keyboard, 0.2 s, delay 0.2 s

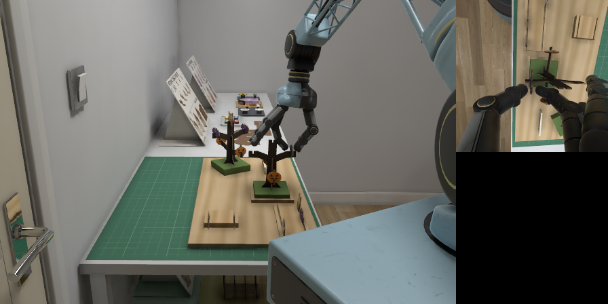R 184 371 1165, -9 98 -17, -100 -9 0, 14, tips 0 -21 175, 30 108 170, 0 17 177, -30 108 170. Camera 538, 0 32 95, 100 0 0

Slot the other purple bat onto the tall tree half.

> r25 s6 i1 z4 index 0 2 -2 ring 0 2 -1
